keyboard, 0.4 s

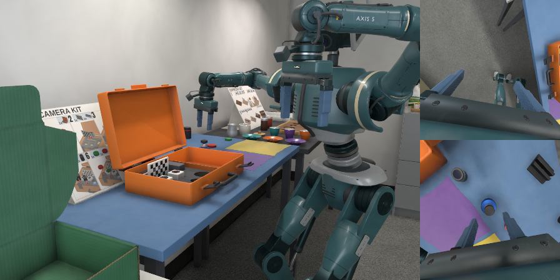R -22 289 1632, -6 100 6, -67 -8 74, 56. L 205 118 796, 0 100 0, -46 0 89, 110. Base. Camera 417, 0 21 98, 100 -1 0

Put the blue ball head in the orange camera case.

R> d1 f16 w5 k1 q10 l2
